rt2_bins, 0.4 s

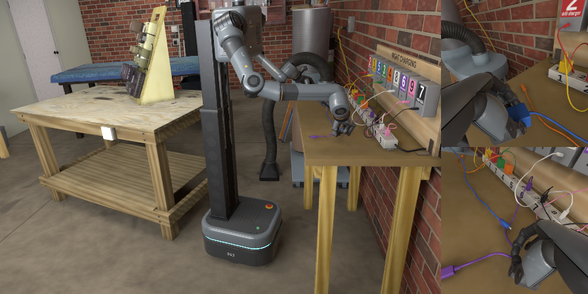R 553 -149 883, -30 16 -94, 60 80 -6, 0, tips 18 45 108, 25 57 109, 6 45 64, -14 43 56. L 351 418 944, 49 -3 -87, -15 -99 -5, 25, tips 17 -25 123, 25 -67 125, 6 -67 124, -14 -43 56. Base. Camera 656 -1567 1438, -40 83 -39, 91 41 -8

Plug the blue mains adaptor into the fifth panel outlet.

0 127 130 140 128 128 128 254 128 128 128 128 128 128 128 128 128 128 128 128 130 121 111 128 128 134 226 128 128 128 128 128 128 128 128 128 128 128 128 128 128 128
